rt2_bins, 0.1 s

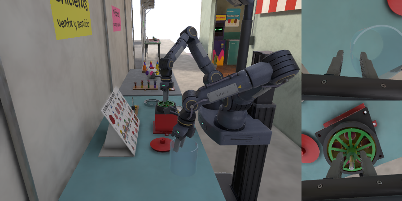R 388 -75 203, 0 0 -100, -36 -93 0, 32. L 369 391 153, 17 -13 -98, -58 -81 1, 33. Base. Camera 484 1148 641, 0 -94 -34, -100 1 -2

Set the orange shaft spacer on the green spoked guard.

0 128 128 139 128 128 128 180 128 128 128 128 128 128 179 128 128 128
